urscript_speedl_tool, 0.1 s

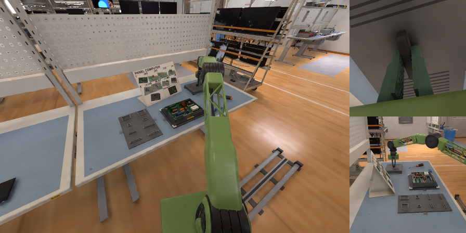R 258 582 1154, 0 100 -1, 48 0 -88, 13. Base. Camera 618, 0 66 75, 100 0 0

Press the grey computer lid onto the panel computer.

speedl(in_tool([0.000, 0.000, 0.000, 0.00, 0.00, 0.00]), a=5)
rq_move(255)
set_base([0.000, 0.000, 0.00])
